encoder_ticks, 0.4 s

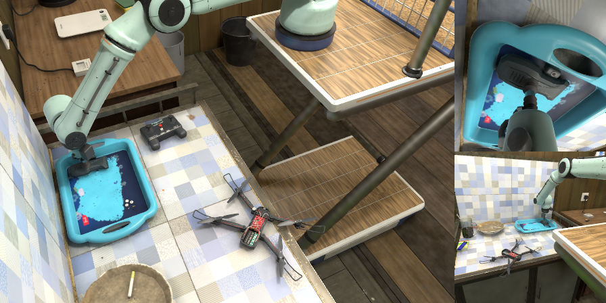R joints -4 84 3 54 -5 43 57, 958 -65 721, 0 0 -100, -77 -64 0, 0. Camera 872 731 1533, -28 -61 -74, -91 42 0
2007,3004,2086,2657,1994,2534,2702,0

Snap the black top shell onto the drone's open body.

2006,2979,2084,2678,1999,2538,2700,0
